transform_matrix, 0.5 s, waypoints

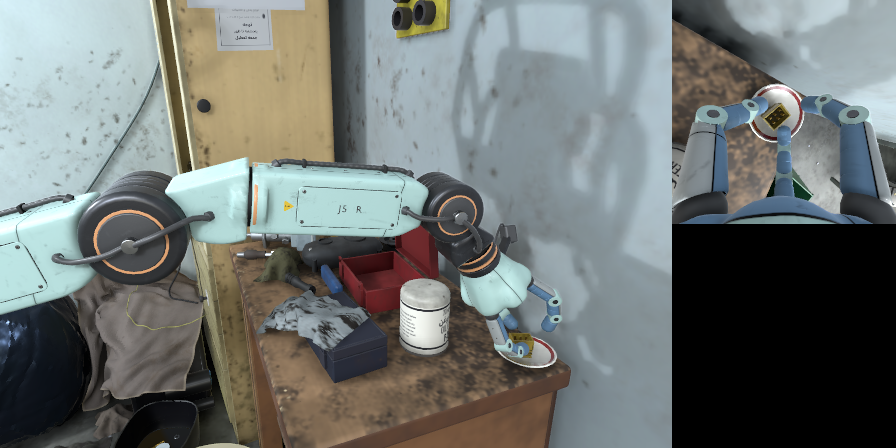R 824 177 726, 55 14 -82, 33 -94 6, 41, tips 0 -29 146, 26 15 146, -22 13 146. Camera 563 -358 1084, -2 95 -32, 100 1 -4
matrix: 0.767 0.333 0.548 0.824 0.306 -0.941 0.144 0.177 0.563 0.057 -0.824 0.726; gripper: 0.041; thumb: 0.000 -0.029 0.146; index: 0.026 0.015 0.146; middle: -0.022 0.013 0.146

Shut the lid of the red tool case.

matrix: 0.737 0.354 0.576 0.791 0.315 -0.934 0.171 0.195 0.598 0.055 -0.800 0.787; gripper: 0.042; thumb: 0.000 -0.030 0.147; index: 0.026 0.015 0.147; middle: -0.023 0.013 0.146
